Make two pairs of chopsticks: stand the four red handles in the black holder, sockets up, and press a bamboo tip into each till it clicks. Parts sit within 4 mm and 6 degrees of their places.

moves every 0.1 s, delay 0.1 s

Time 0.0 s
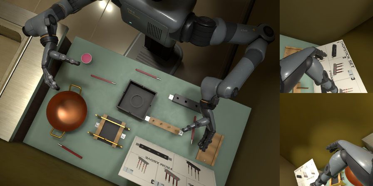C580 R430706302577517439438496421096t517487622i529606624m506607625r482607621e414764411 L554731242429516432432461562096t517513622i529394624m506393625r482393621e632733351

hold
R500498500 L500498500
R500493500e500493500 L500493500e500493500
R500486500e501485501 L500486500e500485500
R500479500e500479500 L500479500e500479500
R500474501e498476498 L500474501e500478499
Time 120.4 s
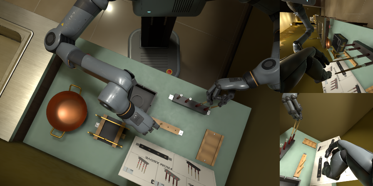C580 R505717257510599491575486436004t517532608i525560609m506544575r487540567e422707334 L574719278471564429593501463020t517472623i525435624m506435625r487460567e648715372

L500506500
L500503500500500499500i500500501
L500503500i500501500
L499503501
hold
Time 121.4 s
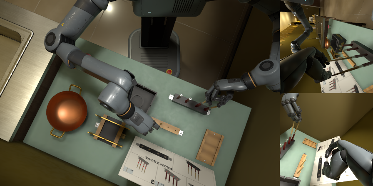C580 R505717257510599491575486436004t517532608i525560609m506544575r487540567e422707334 L574722278472564429593500463020t517472623i525435625m506435625r487460567e648715373

L500490501
L500489500
L500490500
L500489500
L500489501
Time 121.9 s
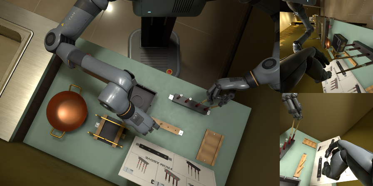C580 R505717257510599491575486436004t517532608i525560609m506544575r487540567e422707334 L574716278472565429593500463020t517472623i525435625m506435625r487460567e649713371

L501491502
L502493504
L502496504
hold
hold
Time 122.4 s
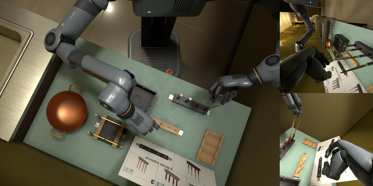C580 R505717257510599491575486436004t517532608i525560609m506544575r487540567e422707334 L575713280472564429593500463020t517472623i525435625m506435625r487460567e649712372

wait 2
L500503502
L499507505
L498508505
L499508504
L499507502
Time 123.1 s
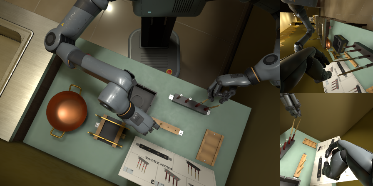C580 R505717257510599491575486436004t517532608i525560609m506544575r487540567e422707334 L574716282472564429593500463020t517472623i525435625m506435625r487460567e649713374

L500505500
L500505500
L500505500
hold
hold
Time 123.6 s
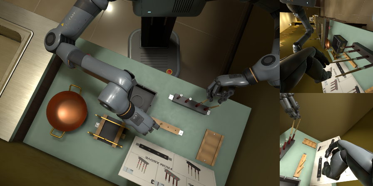C580 R505717257510599491575486436004t517532608i525560609m506544575r487540567e422707334 L574718282472564429593500463020t517472623i525435625m506435625r487460567e649714375

hold
L500502498
L500502497
L500502496
L499502496
L499502496
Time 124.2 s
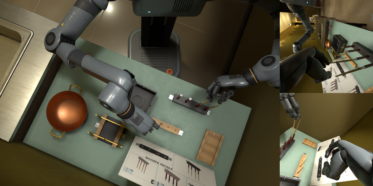C580 R505717257510599491575486436004t517532608i525560609m506544575r487540567e422707334 L574718281472564429593500463020t517472623i525435624m506435625r487460567e649714374

L500502497
L500502497
L500503496
hold
Li500498501
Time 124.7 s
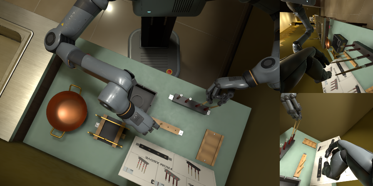C580 R505717257510599491575486436004t517532608i525560609m506544575r487540567e422707334 L573718279472564429593500463020t517472623i525436624m506435625r487460567e648714372

hold
hold
L500504499
L499505499
L499507499i500498500
L500508499
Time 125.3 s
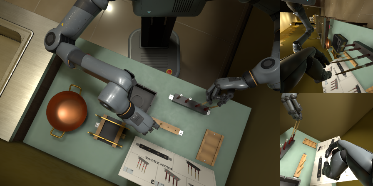C580 R505717257510599491575486436004t517532608i525560609m506544575r487540567e422707334 L573718279471564429593500463020t517472623i525436625m506435625r487460567e648714372

L501509498
L501509498i500496501
L500508498e497505499
hold
Li500495502
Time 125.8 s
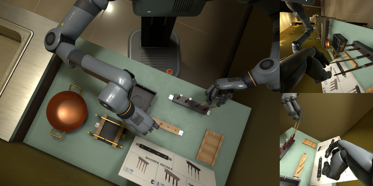C580 R505717257510599491575486436004t517532608i525560609m506544575r487540567e422707334 L573720279471564429593500463019t517472623i525436624m506435625r487460567e648716372

hold
hold
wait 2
Rt500499501i500502502m500500501 Li500497500
Rt499492508i501511510m500501511
Rt499477515i502528516m500511531
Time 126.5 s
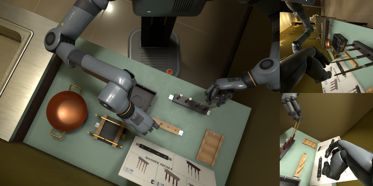C580 R505717258510599491575486436005t517532608i525562610m506544575r487540567e422707334 L573720279471564429593500463020t517472623i525435625m506435625r487460567e648716372

Rt500465514i503538513m500539546
Rt501467507i503533504m500559537
Rt501477501i502516499m500546519
Ri501506498m500527502
Rt500494499m500512500
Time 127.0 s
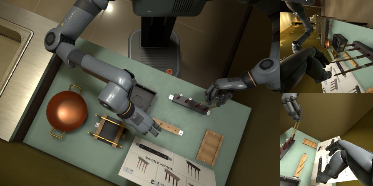C580 R505717258510599491575486436089t517493623i529602625m506595625r487540567e422707334 L573720279471564429593500463020t517472623i525434624m506435625r487460567e648716372

hold
Rm500504500
R503503500499499501500t500505501i500496500m500492499 L501500499
R506508502496499503500t500511501i499490500m500488499 L501489499i500498501
R510515504492498505500t500516501i499490500m500488500 L503482500501499501500
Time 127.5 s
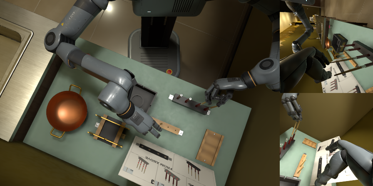C580 R506717258510599490576486436096t517488622i529602625m506605625r487540567e422707334 L573719279471564429593500463021t517472623i525433625m506435625r487460567e648715372

R513519507490497507500t500514501i499493499m500488501 L506481503502496505500i500502500
R515520509488497509500t500513500i499493499m500487500 L511486506503493508500
R516519509487496509500t500513500i499490500m500488500 L515493507504490511500
R517519509487496509500t500512500i499489500m500488500 L518498508505489513500i500501500
R517520509487496509500t500511500i499489500m500488500 L519500508506488513500
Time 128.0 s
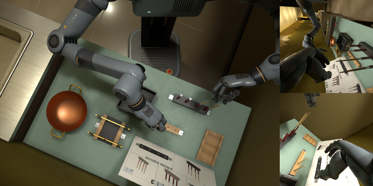C580 R513728261496595469582485444055t517512624i527585625m506583625r487540567e424713336 L578712281471565429596515475021t517472623i525434625m506435625r487460567e648717380

R516521508487496509500t500509500i499489500m500488500 L519502508506488513500
R516524508487496509500t500509500i499488500m500488500 L518503508506488513500
R516527509487497509500t500509500i499489500m500495500 L518503509506488514500
R516531508487497509500t500502500i499494500m500495500 L518504509506488514500
R516537508487496509500t500503500i500496500 L518505508506488513500
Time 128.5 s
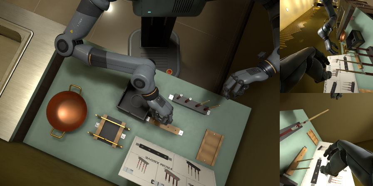C580 R522740265484583447588488453025t517526624i525568625m506568625r487540567e430722338 L589713285470565430591541500020t517472623i525434625m506435625r487460567e642723396

R514541508488496509500i500498499 L518506508506488513500
R512542507489497508500t500506499i500496499m500497499r500500498 L518508508506489513500
R511539505491498506500t499500500i500499500m500499500r500499500 L518508508505489513500
R509533504493498505500t500501500r500500501e509513508 L518509509506488514500
R506524503495498504500m500501500r500500501e506507505 L519510509506488514500
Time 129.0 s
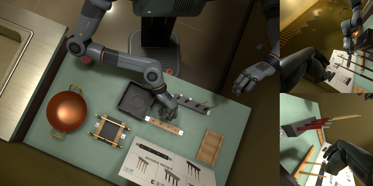C580 R529761268476568431592492461019t517528623i525564625m506564624r487540566e436732344 L598716290469565431576561524020t517472623i525434625m506435625r487460567e634728409

R503514502497499502500i500501500e503505504 L518512509506488513500
R501505501 L518513508506488513500
R500501500 L518513508506488513500
L518514508506488513500
L517515508505489512500
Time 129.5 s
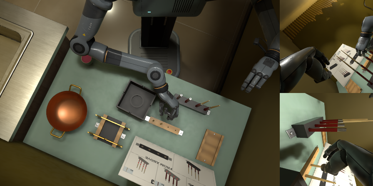C580 R530766268475564428592493462020t517528624i525565625m506565624r487540567e437734345 L609723295468565431550574546020t517472623i525434625m506435625r487460567e624730421

L515514508505490511500e481505513
L512511506504492509500e485503510
L509508504503494507500e491501507
L505505502502496504500
L502502501
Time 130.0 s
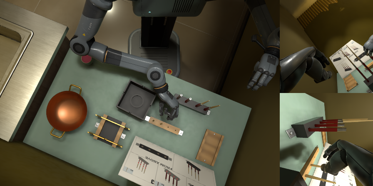C580 R530766268475565428592493462020t517528624i525565625m506565624r487540567e437734345 L615729298467564431528577558020t517472623i525434625m506435625r487460567e617731426

hold
L500500500
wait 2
R497506495
R494512490
R493514488499500500500
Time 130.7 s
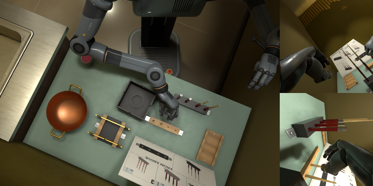C580 R529768267475564428592493462020t517528624i525565625m506565624r487540567e437734345 L616729298467564431528577558020t517472623i525434625m506435625r487460567e617731426

R494513488
R495510489
R495507490
R496505490
R496504491
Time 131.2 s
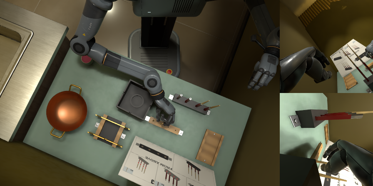C580 R526773261475564427592493462020t517528624i525565625m506565624r487540567e437734345 L616729298467564431528577558020t517472623i525434625m506435625r487460567e617731426

R498502495
hold
hold
Rt500503500i500497500m500498500
Rt500505500i499495500m500496500
Rt500505500i499495500m500496500
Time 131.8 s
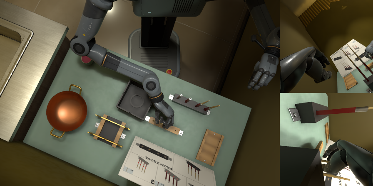C580 R525774259475564427592493462019t517529624i525565625m506565624r487540567e438734345 L616729298467564431528577558020t517472623i525434625m506435625r487460567e617731426

Rt500505500i499494500m500496500
Rt500505500i499494500m500496500
Rt500505500i499494500m500496500
Rt500505500i499494500m500495500
Rt500500499i500499499m500495500
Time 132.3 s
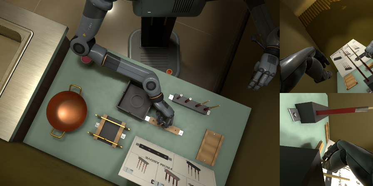C580 R525774259475564427592493462004t517536624i524556625m506558624r487540567e438734345 L616729298467564431528577558020t517472623i525434625m506435625r487460567e617731426

Rt500500499i500499499m500495500
Rt500503499i500496499m500500499
Rt501510497i499493498m500498498r500500499
Rt502517495i499489497m500496497r500500497
Rt502521493i499488496m500492497
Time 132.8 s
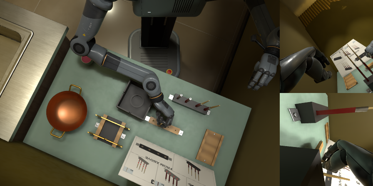C580 R525774259475564427592493462002t517537623i524555625m506554624r487540566e438734345 L616729298467564431528577558020t517472623i525434625m506435625r487460567e617731426

Rr500500497
R499500499t503518493i499487495m500493496r500500497
R499500499r500500497
Rr500500497
hold
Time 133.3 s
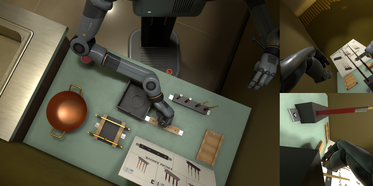C580 R525774259475564427592493462000t516538623i524555626m506553623r487540561e437734345 L616729298467564431528577558020t517472623i525434625m506435625r487460567e617731426

R499498500m500494497r500500497
R499495500
R500491499
R500489500i499486495r500501498
R500488500
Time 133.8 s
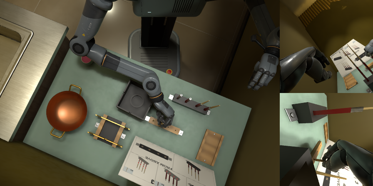C580 R525771259475564427592493462000t517539623i524555626m506553624r487540558e437733344 L616729298467564431528577558020t517472623i525434625m506435625r487460567e617731426

R500488500
R501490500r500502499
R500493501
hold
R500498500
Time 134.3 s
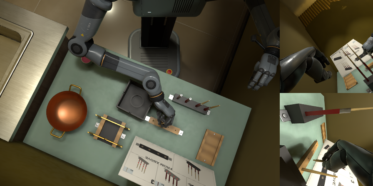C580 R525766259475564427592493462000t516538623i524555626m506553624r486543556e436731343 L616729298467564431528577558020t517472623i525434625m506435625r487460567e617731426

hold
hold
hold
R502492506500501499500e498497499
R504482512500502497500
R507473518500504495500
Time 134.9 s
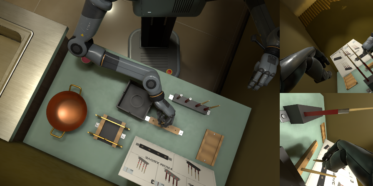C580 R526764260475564427592492461000t516538623i524555626m506553624r486543556e435731343 L616729298467564431528576558020t517472623i525434625m506435625r487460567e617731426

R510468523500505494500
R514464525500505494500
R516463526501504495500
R520464526501502497500
R524467525501501499500
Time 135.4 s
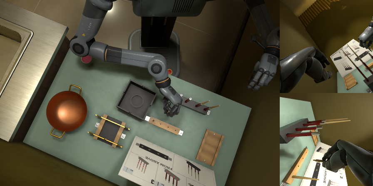C580 R533745273477567430587483455000t516538623i524555626m506553624r486543556e440734342 L616729298467564431528577558020t517472623i525434625m506435625r487460567e617731426

R531473524502499501500e530502480
R536479522503497502500
R536489517503495504500
R533497511503494505500
R525501506503495504500
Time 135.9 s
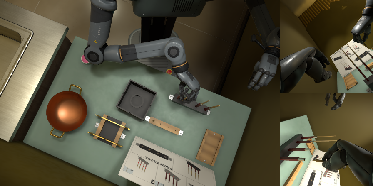C580 R550735285478569431590488458000t516538623i524555626m506553624r486543556e458734333 L616729298467564431528577558020t517472623i525434625m506435625r487460567e617731426

R516501503502497503500
R509501502501498501500
Rt504517494i499486494
hold
R500500500
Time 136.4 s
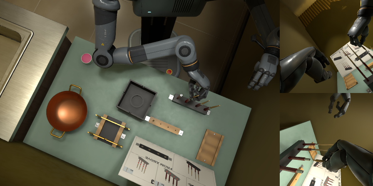C580 R557735286478570432592492462000t517538623i524555626m506553624r486543556e462734331 L616729298467564431528577558020t517472623i525434625m506435625r487460567e617731426

hold
hold
R500503500497500500500
R500507501495500500500
R500507501496500500500
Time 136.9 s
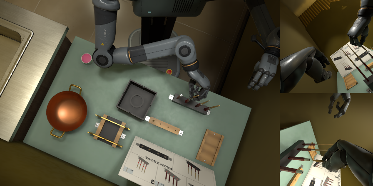C580 R557736286478569431592491462000t517538623i524554625m506553624r486543556e462734331 L616729298467564431528577558020t517472623i525434625m506435625r487460567e617731426

R500506500497500500500
R500505500
R500505500
R500505500
R500505500
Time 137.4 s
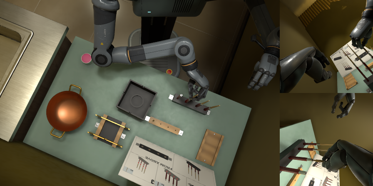C580 R557739286478566428592490463000t517538623i524554625m506553624r486543556e460735332 L616729298467564431528577558020t517472623i525434625m506435625r487460567e617731426

hold
R500502500
R500502500
hold
hold
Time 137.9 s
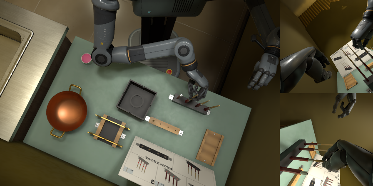C580 R557740286478566428592489463000t516538623i524554625m506553624r486543556e460735333 L616729298467564431528577558020t517472623i525434625m506435625r487460567e617731426

R500503500
R500504500
R499505499
R499506499
hold
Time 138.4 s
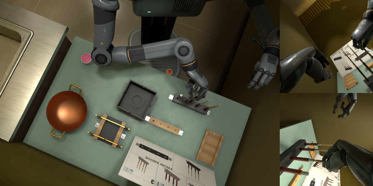C580 R557741286479565427592489463000t516538623i524554625m506553624r486543556e460735333 L616729298467564431528577558020t517472623i525434625m506435625r487460567e617731426

hold
hold
R500502499
R500501499500500500500t504514495i499490496m500496498
Rt501505499i500497499m500499500
R499501500t500499500i500501500m500501500
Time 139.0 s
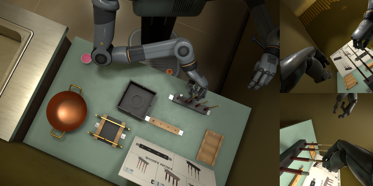C580 R557741286479565427592489463000t516537624i524554625m506553624r486543556e460735333 L616729298467564431528577558020t517472623i525434625m506435625r487460567e617731426

Rt500499500i500501500m500501500
Rt500498500i500502500m500502500
Rt500498500i500502500m500502500
Rt501495500i501509501m500506500r500499502
Rt501492500i501510500m500509500r500499505
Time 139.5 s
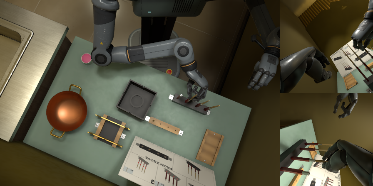C580 R557741286479565427592489463007t515534624i524558626m506557624r486543556e460735333 L616729298467564431528577558020t517472623i525434625m506435625r487460567e617731426

Rt501495500i501507499r500499505
Rr500499505
Rr500499505
Rr500499505
Rr500499504
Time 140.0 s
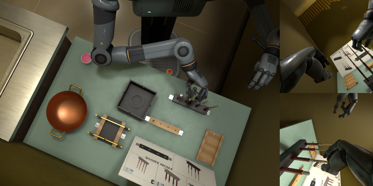C580 R557741286479565427592489463020t516529624i525565625m506565624r487541565e460735333 L616729298467564431528577558020t517472623i525434625m506435625r487460567e617731426

hold
R500498500
R500490500
R500481500
R500477501e505493491
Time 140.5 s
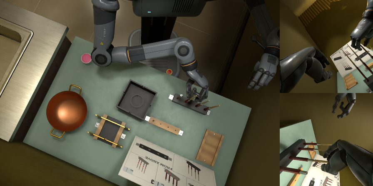C580 R557738286479565427592489463020t516529624i525565625m506565624r487540567e460735333 L616729298467564431528577558020t517472623i525434625m506435625r487460567e617731426

R500476500
R500476500
R500476500
R500476500
R499477501500500501500
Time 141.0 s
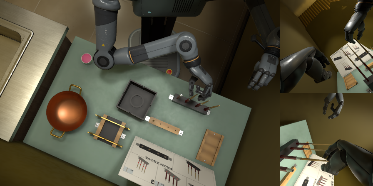C580 R557725286479566428592489463020t516529624i525565625m506565624r487540567e464732329 L616729298467564431528577558020t517472623i525434625m506435625r487460567e617731426

R495479501500500504500
R491483502501500506500
R491489502502500507500
R492494501502500506500
R495497501
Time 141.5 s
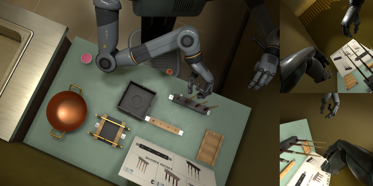C580 R553716287472565429593499463020t516529624i525565625m506565624r487540567e467728324 L616729298467564431528577558020t517472623i525434625m506435625r487460567e617731426

R498498501500500501500
hold
hold
hold
R500504500
R500507501
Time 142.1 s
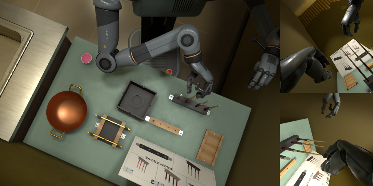C580 R553716287472564429593500463020t516529624i525565625m506565624r487540567e467727324 L616729298467564431528577558020t517472623i525434625m506435625r487460567e617731426

R500507501
R500506500
R500505500
R500504500
R500504500
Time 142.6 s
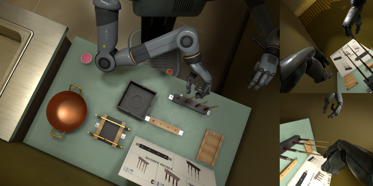C580 R553719287472564429593499463019t516529624i525565624m506565624r487540567e466728325 L616729298467564431528577558020t517472623i525434625m506435625r487460567e617731426

hold
hold
R499503498
R498503498i500502501
R497503498
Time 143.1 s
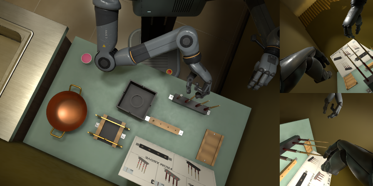C580 R553719287472564428593499463019t516529624i525564624m506565624r487540567e466728325 L616729298467564431528577558020t517472623i525434625m506435625r487460567e617731426

R497503498i500503501
hold
hold
Ri500503501
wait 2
R500505499
R500506498
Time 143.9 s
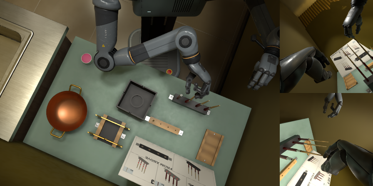C580 R552719287472564428593499463020t516529624i525565625m506565624r487540567e465729325 L616729298467564431528577558020t517472623i525434625m506435625r487460567e617731426

R500507498i500503500
R499509499
R499509499
R500510498
Ri501506502
